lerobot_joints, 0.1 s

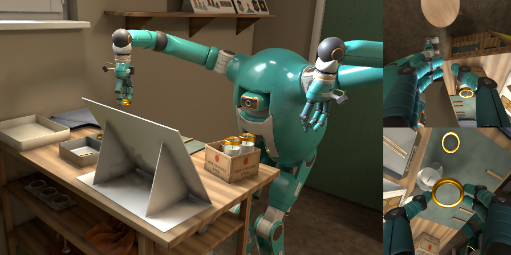R joints 117 73 -82 80 -75 95 -7, 570 -307 188, 0 0 -100, -77 -64 0, 52, tips 0 -35 146, 12 35 146, -12 35 147. L joints 97 120 -59 123 -54 93 27, 320 370 215, -7 -16 -98, 99 -9 -6, 12, tips 0 16 146, 12 -14 146, -12 -14 146. Torso joints 417. Base. Camera 1279 912 546, -63 -71 -32, -76 65 4
{"right_j1.pos": 116.9, "right_j2.pos": 72.9, "right_j3.pos": -82.0, "right_j4.pos": 79.8, "right_j5.pos": -75.3, "right_j6.pos": 94.6, "right_j7.pos": -6.6, "right_grip.pos": 42, "right_thumb_x.pos": 0.0, "right_thumb_y.pos": -34.6, "right_thumb_z.pos": 145.5, "right_index_x.pos": 11.5, "right_index_y.pos": 35.0, "right_index_z.pos": 146.3, "right_middle_x.pos": -11.5, "right_middle_y.pos": 34.9, "right_middle_z.pos": 146.8, "left_j1.pos": 96.7, "left_j2.pos": 119.7, "left_j3.pos": -59.3, "left_j4.pos": 123.3, "left_j5.pos": -54.0, "left_j6.pos": 92.6, "left_j7.pos": 26.8, "left_grip.pos": 10, "left_thumb_x.pos": 0.0, "left_thumb_y.pos": 15.6, "left_thumb_z.pos": 145.8, "left_index_x.pos": 11.5, "left_index_y.pos": -13.7, "left_index_z.pos": 146.5, "left_middle_x.pos": -11.5, "left_middle_y.pos": -13.8, "left_middle_z.pos": 146.5, "t1.pos": 417.0, "forward.pos": 0.0, "left.pos": 0.0, "turn_left.pos": 0.0}

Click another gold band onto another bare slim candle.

{"right_j1.pos": 118.0, "right_j2.pos": 64.0, "right_j3.pos": -81.4, "right_j4.pos": 75.3, "right_j5.pos": -76.3, "right_j6.pos": 94.5, "right_j7.pos": -2.5, "right_grip.pos": 30, "right_thumb_x.pos": 0.0, "right_thumb_y.pos": -30.2, "right_thumb_z.pos": 144.8, "right_index_x.pos": 11.5, "right_index_y.pos": 31.8, "right_index_z.pos": 146.6, "right_middle_x.pos": -11.5, "right_middle_y.pos": 31.7, "right_middle_z.pos": 146.6, "left_j1.pos": 96.8, "left_j2.pos": 119.8, "left_j3.pos": -59.3, "left_j4.pos": 123.3, "left_j5.pos": -53.9, "left_j6.pos": 92.6, "left_j7.pos": 26.7, "left_grip.pos": 10, "left_thumb_x.pos": 0.0, "left_thumb_y.pos": 15.6, "left_thumb_z.pos": 145.8, "left_index_x.pos": 11.5, "left_index_y.pos": -13.2, "left_index_z.pos": 146.3, "left_middle_x.pos": -11.5, "left_middle_y.pos": -13.3, "left_middle_z.pos": 146.3, "t1.pos": 417.0, "forward.pos": 0.0, "left.pos": -0.2, "turn_left.pos": 0.0}
